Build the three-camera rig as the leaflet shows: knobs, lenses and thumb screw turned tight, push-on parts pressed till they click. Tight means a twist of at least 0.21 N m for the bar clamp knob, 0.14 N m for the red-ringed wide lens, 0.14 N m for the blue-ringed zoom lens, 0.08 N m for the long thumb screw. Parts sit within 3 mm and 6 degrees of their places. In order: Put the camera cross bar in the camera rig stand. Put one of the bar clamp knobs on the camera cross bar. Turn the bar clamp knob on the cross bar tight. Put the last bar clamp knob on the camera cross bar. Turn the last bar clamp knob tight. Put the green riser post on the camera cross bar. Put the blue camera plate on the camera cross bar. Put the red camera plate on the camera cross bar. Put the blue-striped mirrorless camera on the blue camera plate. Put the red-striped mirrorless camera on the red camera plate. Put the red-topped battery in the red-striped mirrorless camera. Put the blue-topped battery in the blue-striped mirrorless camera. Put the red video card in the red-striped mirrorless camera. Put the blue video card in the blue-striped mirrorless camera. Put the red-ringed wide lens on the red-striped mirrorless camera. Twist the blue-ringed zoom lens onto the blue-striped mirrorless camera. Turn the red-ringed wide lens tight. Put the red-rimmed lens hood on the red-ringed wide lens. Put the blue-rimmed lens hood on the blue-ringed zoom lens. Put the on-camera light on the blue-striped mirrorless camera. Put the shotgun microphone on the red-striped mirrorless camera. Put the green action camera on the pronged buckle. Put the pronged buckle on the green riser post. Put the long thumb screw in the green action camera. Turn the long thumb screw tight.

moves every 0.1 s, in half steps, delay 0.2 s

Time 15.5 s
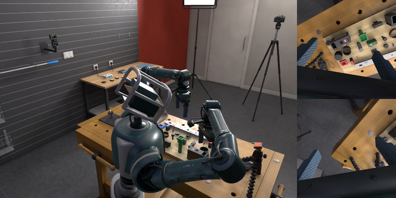C524 R566660453500600500478500597110e558617379 L546647525500600500477500597110e495606580

hold
hold
hold
hold
hold
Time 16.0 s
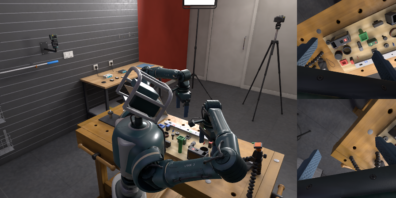C524 R566659453500600500478500597110e560617380 L546647526501600500477500597110e496606580

R504512511500506500460 L502508511500482500462
R512530526500512500460 L508520524500462500500
R523554548500520500460 L516536541500432500500
R530570564500526500460 L519548556500408500500
R535582573500530500460e536508567 L522554564500394500500e489534533
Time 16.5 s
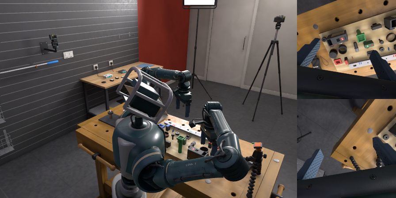C524 R568663456500600500483500599096e562618382 L547650529500600500460500591096e496607581

R535582573500532500468 L524554565500394500500e494544536
R535584573500532498500 L524556565500392500500e495544534
R535584573502532498500 L522556564500390500500e493544531
R534582575502532498500 L522554564500390500500e493542529
R534582575502532500500 L522556564500390500500e495546528
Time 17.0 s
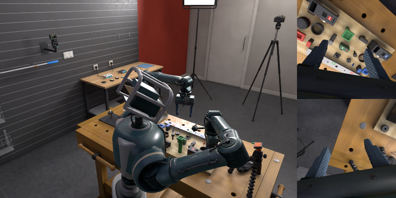C524 R576684475500600500510500599064e570621399 L552664545500600500402500521072e493615589

R534582575500532500500 L522554564500392500500e494544523
R536584575500534498500 L524556565500392500500e494546523
R534584575502534498500 L524554565500392500500e495542519
R535582573502532498500 L522556564500392500500e497542518
R535584573502532498500 L522556564502390500500e497540516
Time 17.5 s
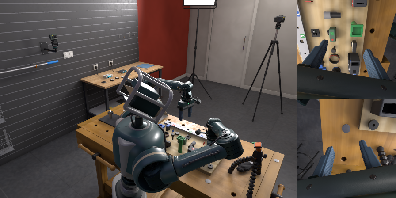C524 R585706494500600499539500592050e576630421 L558678562500600499428499430072e492627596

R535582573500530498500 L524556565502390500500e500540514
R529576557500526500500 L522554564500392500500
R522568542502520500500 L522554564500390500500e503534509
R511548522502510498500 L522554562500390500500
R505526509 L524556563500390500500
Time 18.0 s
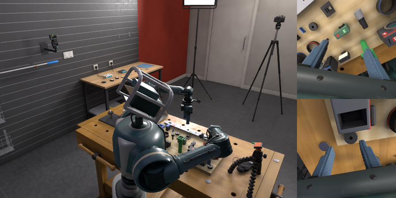C524 R593726511500600499561501579050e576646441 L563693579500600499518499402072e491637599

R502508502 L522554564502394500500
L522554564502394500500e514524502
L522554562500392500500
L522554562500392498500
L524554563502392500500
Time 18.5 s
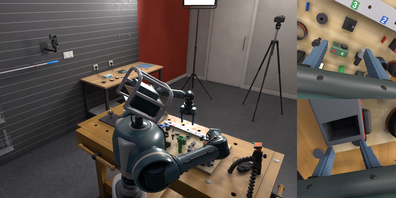C524 R594732513501600500563499578050e575651445 L569709597500600499595500470072e495645601

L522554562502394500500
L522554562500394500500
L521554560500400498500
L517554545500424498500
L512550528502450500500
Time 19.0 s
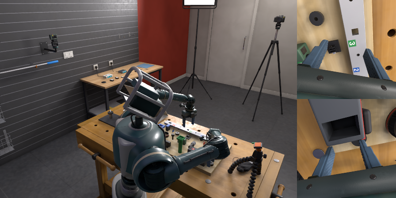C524 R594732513501600500563499578050e575651445 L574722612500600500585500553072e502649599

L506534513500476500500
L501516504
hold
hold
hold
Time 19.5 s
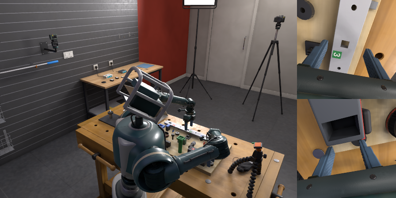C524 R594732513501600500563499578050e575651445 L576731618500600500564500577072e507653598

R508500513500484500500 L498516498
R514498527498468500500 L494530497502498502500
R517498531498462500500 L494538497
R514498527500468500500 L498532500500500500460
R508500513500482500500 L500520500500500500460
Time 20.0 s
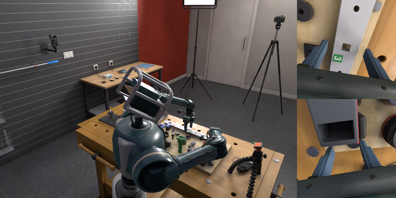C524 R596731516501600499551500586050e574652448 L575735617499600501564500577072e507654598

R503500505 L500506500500500500460
L500500500500500500460
L500500500500500500460
L500500500500500500490
L500500500500500500490
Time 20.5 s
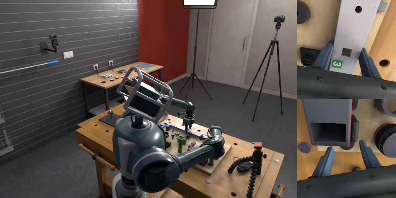C524 R597731519501600499541500591050e572655452 L575738617499600501564500577050e508656597

L500500500500500500490
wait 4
R500516502500498500500
R500530502
R498536502
R500530500500500498500
R500520500
hold
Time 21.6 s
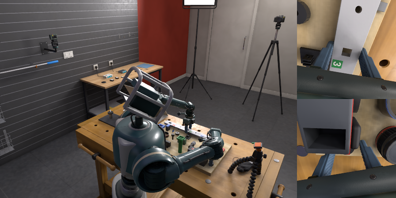C524 R597736519501600499540500592050e572658453 L575738617499600501564500577050e508656597

hold
R500498500500500500460
R500498500500500500460
R500500500500500500460
R500500500500500500462
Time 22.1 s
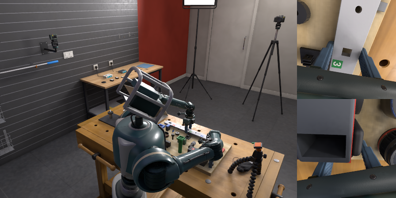C524 R597739519502600499540500592047e571659453 L575738617499600501564500577050e508656597

hold
hold
hold
hold
R500486500 L500486500
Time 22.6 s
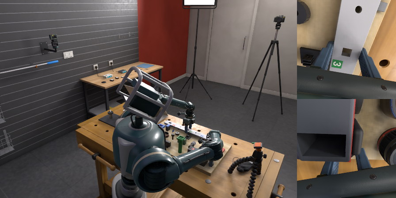C524 R597738519502600499540500592029e571659453 L575738617499600501564500577050e508656597

R501470496 L498470500
R507452481500498500500 L500442500
R515446460500494500500 L500422498
R525452431500488500500 L502408498
R533466408500482502500 L500408498
R539476395500480502500 L500412498498502498500
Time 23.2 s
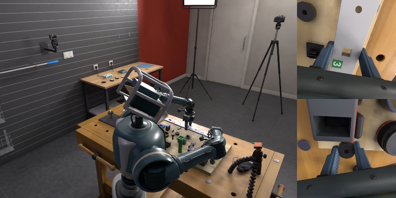C524 R599730515502600499538500592029e574653448 L575729617499600501564500577050e506652598

R540478393500480502500 L500420498498508500500
R539478395500480500500e511474409 L497438493500528500500
R542478393498480500500 L496456489500554500500
R540478393498480500500 L492478485500580500500
R539478395500480500500 L493490483500596500500
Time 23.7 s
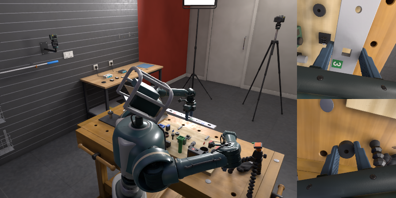C524 R609723490501600500522500598029e580646424 L575709617500600500570500571050e503646599

R542478393500480500500 L491496478500606500500e485500504
R539480395500482500500 L491496478500602500500e488494502
R537478395498482500500 L491494480500600500500
R539478395498480500500 L491494482502602500500
R541478395500480500500e483494443 L491496480500604498500
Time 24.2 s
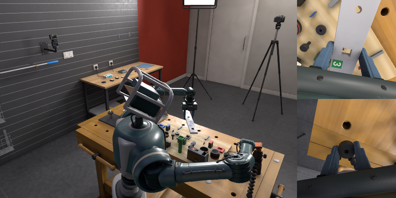C524 R620717462501600500504500600029e579643402 L573707612499600500600501492050e500646599

R540478393500480500500 L489498480500604500500
R540478393500480500500 L489496480500602500500
R539478397498480500500 L491494480500602500500
R535482408498484500500 L491494480500606500500e489500502
R528484428500486500500 L491496480500604500500e489500502
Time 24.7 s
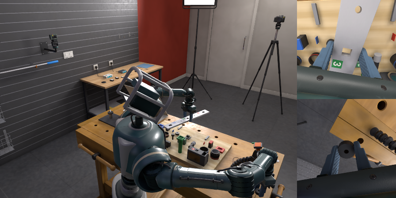C524 R630712435501600500486500599029e575643386 L570707607500600501551501414050e496647601

R517490456 L491496480500604500500e489502502
R507496479 L491496480500604500500e489502502
R501500496 L491496480500600500500e494498501
R500500498498500500500 L493500483500592500500e494498501
L494514487500562500500
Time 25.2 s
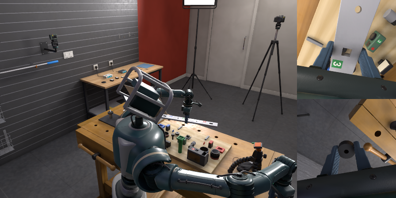C524 R637708419501600500476500597029e573644381 L568707602500600500458500409050e494648601

L497526493500534500500
L498522498500514500500
L500508498500506500500
R498498500
hold
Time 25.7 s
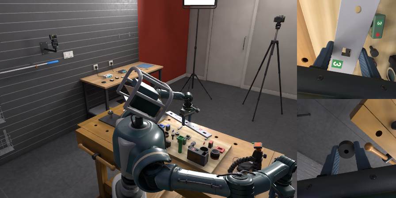C524 R637708419501600499476501597029e573644381 L567711599500600500418500442050e493649602

hold
hold
L500494500500502500500
hold
R498500498
hold
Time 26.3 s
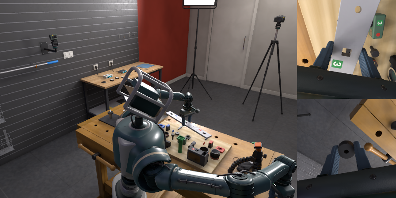C524 R637708419501600499476501597029e573644381 L567711599500600500417500444050e493649602

hold
hold
B498501500
B493505502
B485510504
B477515506
